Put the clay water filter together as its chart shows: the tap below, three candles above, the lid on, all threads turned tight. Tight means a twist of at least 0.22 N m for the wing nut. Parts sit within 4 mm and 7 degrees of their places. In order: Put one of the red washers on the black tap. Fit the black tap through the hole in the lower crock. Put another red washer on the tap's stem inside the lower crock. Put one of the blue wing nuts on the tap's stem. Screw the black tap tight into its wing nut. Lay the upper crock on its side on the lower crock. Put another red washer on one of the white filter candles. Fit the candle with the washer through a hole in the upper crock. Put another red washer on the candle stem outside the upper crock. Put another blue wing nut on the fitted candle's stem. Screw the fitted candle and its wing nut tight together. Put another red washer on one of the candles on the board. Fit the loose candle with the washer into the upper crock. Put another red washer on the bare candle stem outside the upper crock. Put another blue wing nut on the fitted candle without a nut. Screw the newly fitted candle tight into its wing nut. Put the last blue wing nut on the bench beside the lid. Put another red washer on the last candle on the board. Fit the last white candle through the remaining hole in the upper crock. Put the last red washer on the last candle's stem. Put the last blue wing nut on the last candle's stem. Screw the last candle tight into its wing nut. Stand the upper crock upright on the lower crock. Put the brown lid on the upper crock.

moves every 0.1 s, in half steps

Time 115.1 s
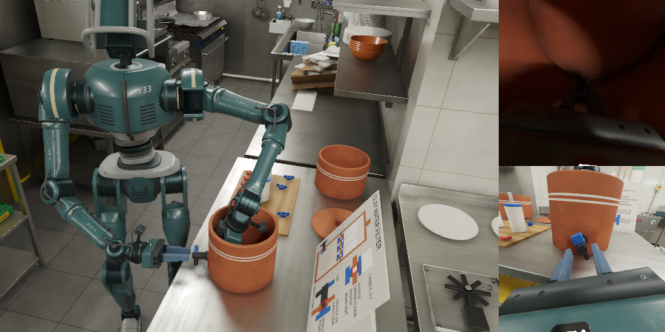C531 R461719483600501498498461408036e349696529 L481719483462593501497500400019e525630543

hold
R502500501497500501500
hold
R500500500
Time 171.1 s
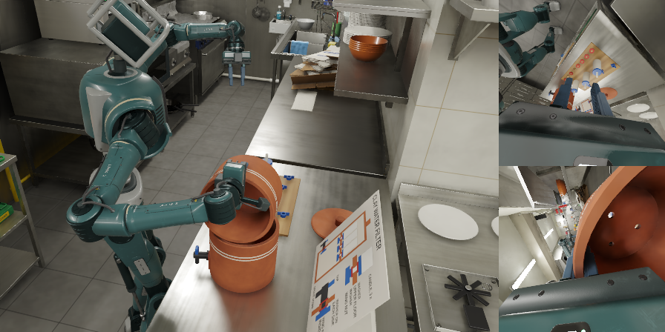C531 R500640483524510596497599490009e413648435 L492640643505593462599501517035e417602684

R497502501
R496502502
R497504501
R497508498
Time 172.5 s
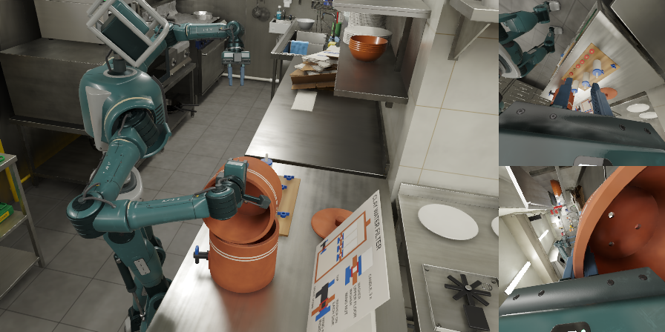C531 R501641486524515596496599485009e414646435 L492640644506592462599501517035e417602684

R501518491
R501516491
R500516493
R500514493
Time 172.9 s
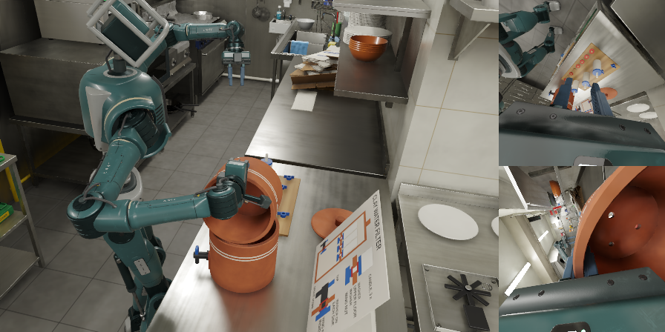C531 R501641486524516596495599484009e414646435 L492640644506592462599501517035e417602684

hold
hold
R499512495
hold
R500510496
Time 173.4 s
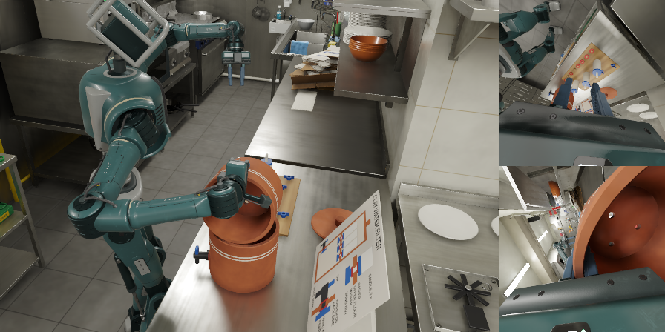C531 R501641486524517596495599484009e414645435 L492640644506592462599501517035e417602684

hold
hold
hold
R498514496512500495521
hold
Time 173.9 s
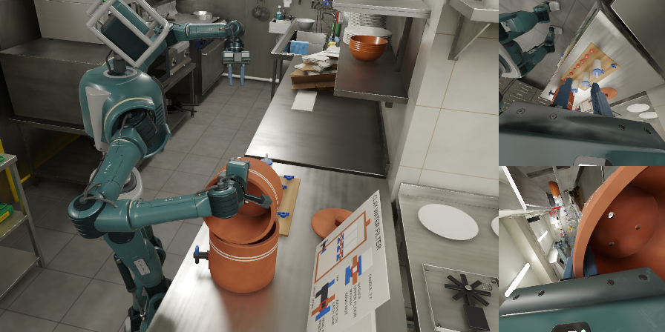C531 R502642486524517596494598484011e415645435 L492640644506592462599501517035e417602684

hold
hold
hold
hold
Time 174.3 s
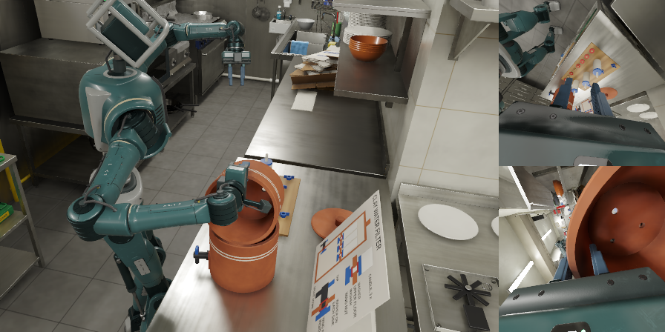C531 R501643486524512596496599488030e414647435 L492640643506593462599501517035e417602684

hold
hold
hold
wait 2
R501502498
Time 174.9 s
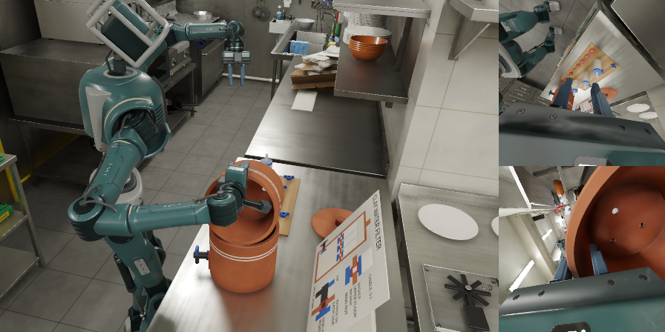C531 R501643486524512596496599489030e414647435 L492640643506593462599501517035e417602684

R504504498
R503504499
hold
hold
